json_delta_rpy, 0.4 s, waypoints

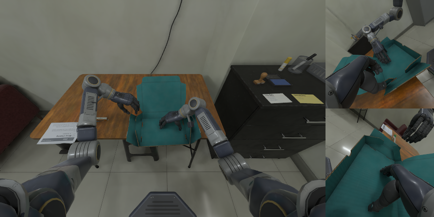R 507 -47 15, -4 4 -100, 12 99 4, 96, tips 15 -13 122, 21 106 124, 4 106 125, -13 107 121, -28 105 102. L 539 174 132, 0 -22 -98, 2 98 -22, 30, tips 15 -24 125, 21 -69 126, 4 -69 125, -13 -70 121, -27 -72 109. Base. Head 0 48. Camera 110 1 639, 67 0 -74, 0 -100 0

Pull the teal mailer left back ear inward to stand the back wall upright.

{"right": {"position": {"x": -1.3, "y": -0.6, "z": -10.1}, "rotation": {"roll": -0.1, "pitch": 0.7, "yaw": 0.0}, "grip": 0.93, "thumb": {"thumb_x": -1.7, "thumb_y": 5.1, "thumb_z": 0.7}, "index": {"index_x": -0.6, "index_y": 0.0, "index_z": 0.6}, "middle": {"middle_x": -0.9, "middle_y": -5.1, "middle_z": 1.0}, "ring": {"ring_x": 0.0, "ring_y": -0.2, "ring_z": -0.1}, "little": {"little_x": -0.3, "little_y": -0.6, "little_z": 0.7}}, "left": {"position": {"x": 8.2, "y": -5.7, "z": -3.8}, "rotation": {"roll": 2.8, "pitch": 0.3, "yaw": -9.0}, "thumb": {"thumb_x": 0.1, "thumb_y": 0.0, "thumb_z": 0.0}, "index": {"index_x": 0.0, "index_y": 0.1, "index_z": 0.0}, "middle": {"middle_x": 0.0, "middle_y": 0.1, "middle_z": 0.0}, "ring": {"ring_x": 0.0, "ring_y": -0.5, "ring_z": 0.1}, "little": {"little_x": 0.1, "little_y": 0.2, "little_z": 0.0}}, "head": {"pan": -0.1, "tilt": 0.0}}
